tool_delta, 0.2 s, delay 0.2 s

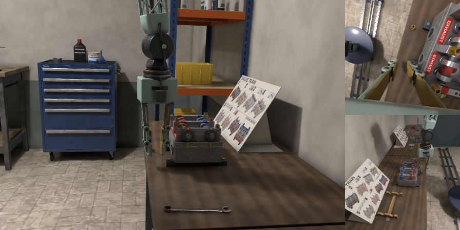R -44 358 1015, 1 100 -2, 96 0 28, 34. Base. Camera 427, 1 23 97, 100 -3 0

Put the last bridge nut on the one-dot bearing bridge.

R593513499500502434500 B500500500
